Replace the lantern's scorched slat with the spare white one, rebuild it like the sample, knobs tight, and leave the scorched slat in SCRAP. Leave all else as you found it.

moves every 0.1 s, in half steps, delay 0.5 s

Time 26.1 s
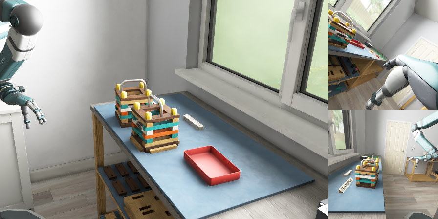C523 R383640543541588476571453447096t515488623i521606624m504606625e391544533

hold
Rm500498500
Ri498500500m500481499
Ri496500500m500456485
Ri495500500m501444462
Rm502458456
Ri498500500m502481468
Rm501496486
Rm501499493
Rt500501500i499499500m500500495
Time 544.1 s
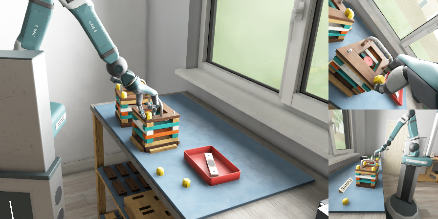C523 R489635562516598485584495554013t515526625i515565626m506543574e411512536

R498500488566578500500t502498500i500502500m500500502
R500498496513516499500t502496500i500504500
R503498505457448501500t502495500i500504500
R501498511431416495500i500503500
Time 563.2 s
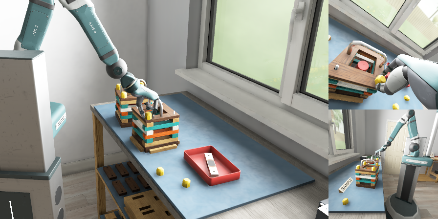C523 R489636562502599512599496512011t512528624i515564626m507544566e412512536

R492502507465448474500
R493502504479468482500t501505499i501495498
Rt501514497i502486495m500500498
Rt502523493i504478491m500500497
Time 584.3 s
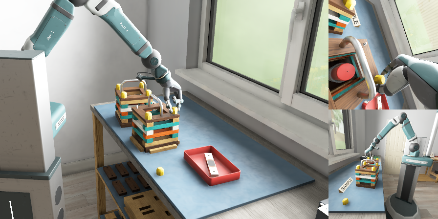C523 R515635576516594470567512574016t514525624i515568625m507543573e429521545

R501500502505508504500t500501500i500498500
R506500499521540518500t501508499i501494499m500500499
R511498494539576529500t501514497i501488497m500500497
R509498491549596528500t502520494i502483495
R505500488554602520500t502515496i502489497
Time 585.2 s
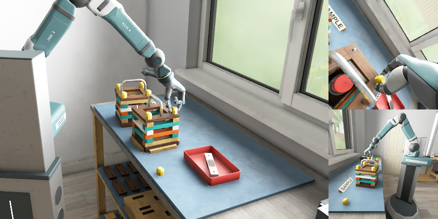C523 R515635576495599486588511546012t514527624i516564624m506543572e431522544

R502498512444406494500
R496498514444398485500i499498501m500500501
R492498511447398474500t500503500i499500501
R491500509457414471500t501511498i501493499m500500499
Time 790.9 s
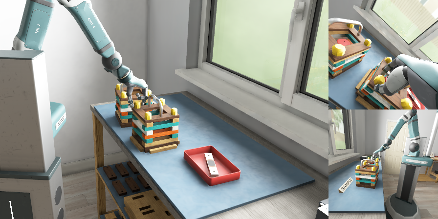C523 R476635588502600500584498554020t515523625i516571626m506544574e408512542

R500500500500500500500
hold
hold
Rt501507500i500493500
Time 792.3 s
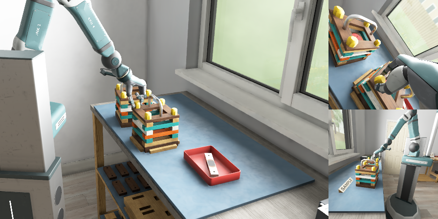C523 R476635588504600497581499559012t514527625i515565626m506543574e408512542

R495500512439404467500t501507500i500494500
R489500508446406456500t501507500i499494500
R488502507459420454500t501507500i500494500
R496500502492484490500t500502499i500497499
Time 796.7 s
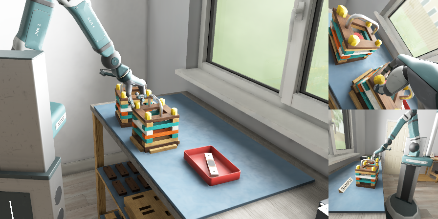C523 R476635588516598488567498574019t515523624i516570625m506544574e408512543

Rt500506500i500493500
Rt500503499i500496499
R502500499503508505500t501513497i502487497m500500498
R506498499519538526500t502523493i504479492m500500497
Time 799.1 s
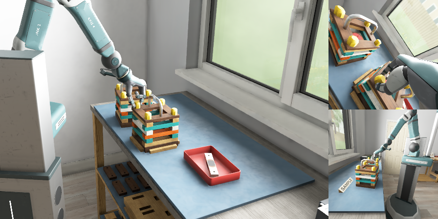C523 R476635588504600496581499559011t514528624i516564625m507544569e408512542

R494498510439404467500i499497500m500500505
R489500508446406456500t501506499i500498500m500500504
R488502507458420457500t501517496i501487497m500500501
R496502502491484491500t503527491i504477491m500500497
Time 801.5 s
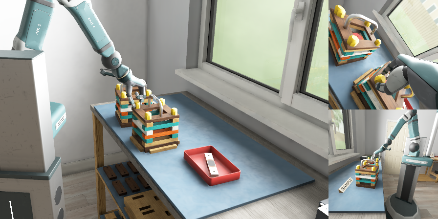C523 R476635588504600496581499559010t514529624i516565624m506543570e408512542

R494498510439406467500
R491502509446406456500
R488504507455414452500t500502499
R489502506473446467500
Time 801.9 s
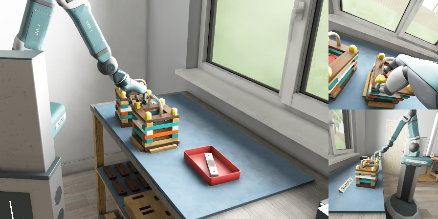C523 R476635588497596529599499516013t514527624i515567624m506543571e409512541

R495500503489480488500
hold
Rt500502500
hold
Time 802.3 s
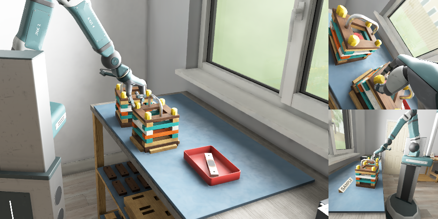C523 R476635588516598488567498574015t515526624i515567624m506543571e408512543

hold
Rt500498501i501492501m500500503
R502500499505508504500t501509499i501493499m500500502
R506500499520538523500t502521494i503483494m500500499
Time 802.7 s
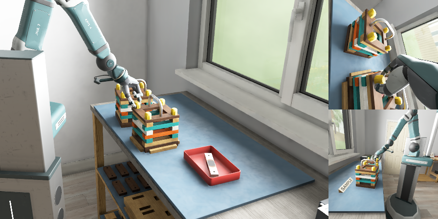C523 R475635588534592482547500588014t515526623i515567624m506543571e407512543

R511498494536572544500t503531489i504475489m500500497
R511498492548590547500t504529489m500500497
R508498489557594537500t503523493i502480493
R504498486565594526500t501507498i501493498m500500501
R502498487560580517500t500498500i501501500m500500502
R502498495511516503500t500497500i501502500
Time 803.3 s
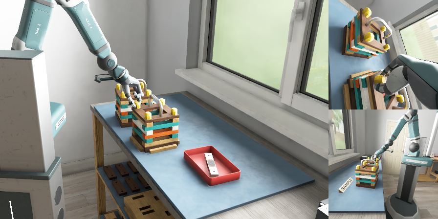C523 R475635588525596484557499582012t515527624i516564625m506543573e407512543

R501496506460448490500
R498496513437414477500
R494498510439404467500t501505500i499499500m500500502
R490500508446406456500t502517496i501487497m500501500
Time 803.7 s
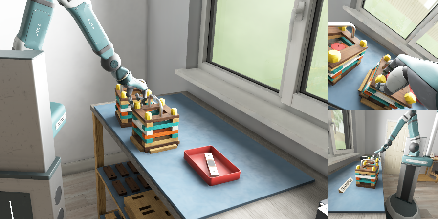C523 R476636588496598520596499526010t514529624i515564624m506543570e409512542

R488502507459420454500t503527491i503477492m500500497
R497500504492484490500t501518495i502484495
R506498499526552531500t500511497i501489497m500500497
R511498494547588545500t501514496i501487496m500500497
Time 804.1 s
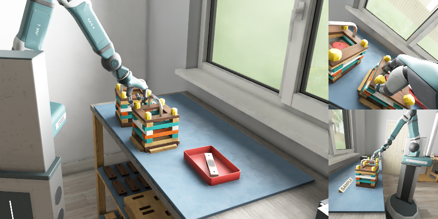C523 R476635588499600505589499546015t514525624i516567625m506543572e409512542

R509498491556596540500t502512497i502489497
R505500488564594529500t501505499i501496499m500500501
R502502487560580517500t501499500i500501500
R501500497513516502500t502498500i500503500
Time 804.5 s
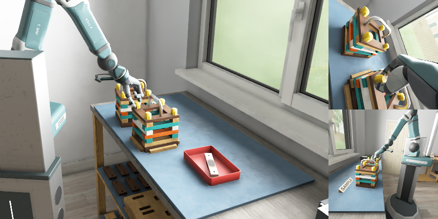C523 R475635588524596484558499581010t515529624i516565625m506544570e408512543

R501498506460448490500i500502500
R499498510437414477500
R494498510439406467500i499497501m500500505
R491500509446406456500t501505499i500497500
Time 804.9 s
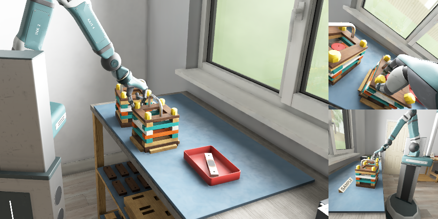C523 R476635588496598520596499527011t513528624i516565625m507544568e409512542

R490502508459420454500t502516496i502487496m500500501
R496502502492484490500t503527491i504477491m500500497
R506498499526552531500t502529489i504475489
R511498494547588545500t503529489i503474490m500500497
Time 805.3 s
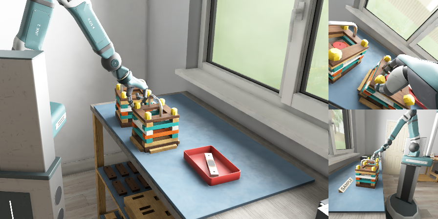C523 R476635588499600505589499546015t515526624i516568625m506544569e408512542

R509498491556596540500t502520494i501483494
R505498488566596528500t502507499i502494499m500500501
R502500487561580516500t501499500i502501500
R501498497513516502500i502501500
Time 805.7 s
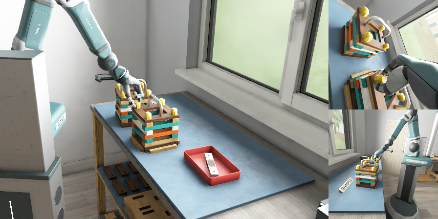C523 R475635588524596484558499581011t515528624i516565624m507544572e408512543

R501498506458448491500
R499498510437414477500
R494500510439406467500t500503500i498500500m500500503
R490500510446406456500t501512497i499492498m500500501
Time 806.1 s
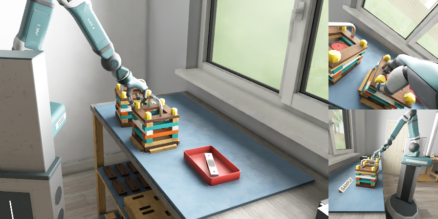C523 R476635588496598520596499526011t513528624i515565624m507544569e409512542

R489502508457420455500t502521494i501483495m500500498
R496500502492484490500t501518495i502485496
R508498498526552531500t501513497i502490498m500500497
R511496494547588545500t502516495i502487496m500500497
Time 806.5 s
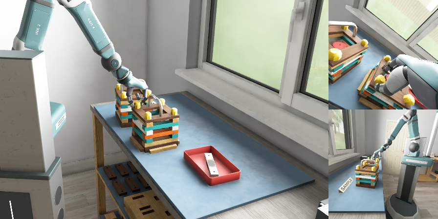C523 R476635588499600505589499546014t515526624i517567625m507544571e408512542

R509498491556596540500t501510498i500492498
R505500488566594528500t501504499i500498499m500500501
R502500487561580516500t501499500i500501500
R502498495513516502500t501498500i500502500
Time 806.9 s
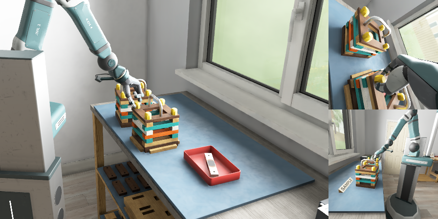C523 R475635588524596484558499581011t515529624i516565624m507544570e408512543

R501498506458448491500t502499500
R500498512437414477500
R494498510439406467500
R489500508446406456500i500499500
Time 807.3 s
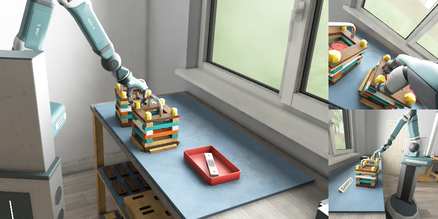C523 R476635588496598520596499527011t513528624i516565625m507544568e409512542

R488502507455414452500
R491502505473446467500t500501500
R496500502489480488500
hold
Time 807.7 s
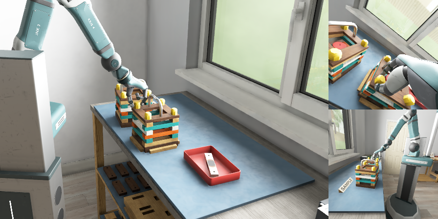C523 R476635588499600505589498546015t515525624i516567625m507544569e409512542

hold
Rt500501499i501498499
hold
Rt501505499i500498500m499500504
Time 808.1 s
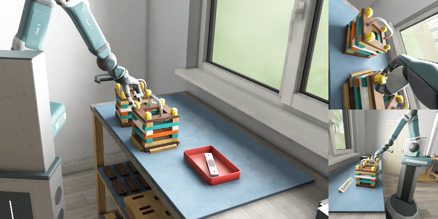C523 R475635588533593482548500588015t515526624i516567625m507544569e407512543

Rt501510498i500493499m500500502
R502500499512522514500t501514497i500489498m500500498
R508500498529558536500i501489497m500500497
R511498496544582547500t502513497i501489497m500500497
R511498492553592542500m500500497
R507500487558594532500t502507499i501495499m500500499
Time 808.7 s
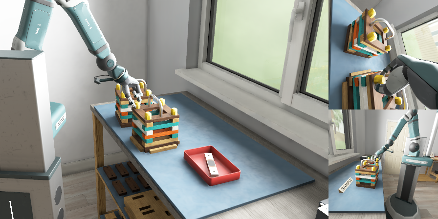C523 R475635588534592482547500588014t515526624i516567624m506543570e407512543

R503502485567592523500t500500499i500501500m500500501
R501500490540552510500t500498500i500502500
R501498502484480495500
R501496511445426482500
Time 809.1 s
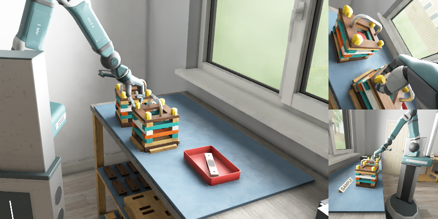C523 R475635588508599492576499565011t514528624i516565625m506543569e408512543

R498498513437408473500
R494500510443406463500t501499501i500492501m500500506
R488502507449406453500t502511498i501492498m500500504
R491500505475448471500t503522494i503482494m500500501
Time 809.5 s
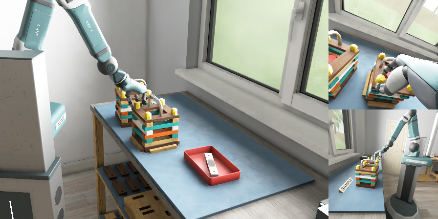C523 R476635588497595531599499512013t513527623i516567625m506543568e409512541

R500498500511522512500t503530489i504475488m500500497
R509496495538574541500
R510496492553592542500t504529489i505473488m500500497
R506496490561596533500t502515496i502486496m500500499
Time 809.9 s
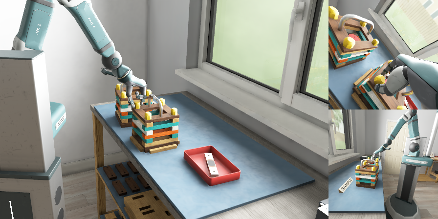C523 R476635588510599491573499568015t514525624i515567625m507543570e408512543

R501498486568594524500t501500500i500501500m500500501
R501498490540552510500t502498500i500503500m500500502
R501496502482478496500t502497500
R500496509445426482500t501499500
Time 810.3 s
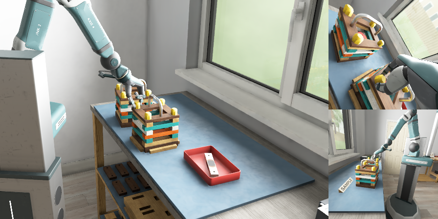C523 R476636588508599492575499566009t514529624i515564624m507543570e408512543

R497498511437408473500
R492500511443406463500t501511498i501493499m500500502
R489502508451406452500t503523494i503482495m500500499
R493500504475448471500t503523493i503480494m500500497
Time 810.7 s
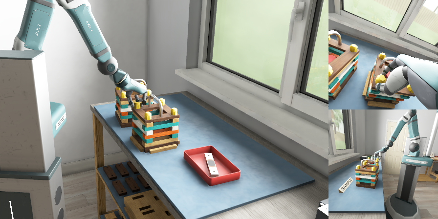C523 R476636588497595531599499512012t513527624i515566625m507543570e409512542

R503498501510522515500
R510496497538574541500t501524492i503478492m500500497
R510496492553592542500t502527490i503476490m500500497
R506498490561596533500t501514496i501488496m500500499
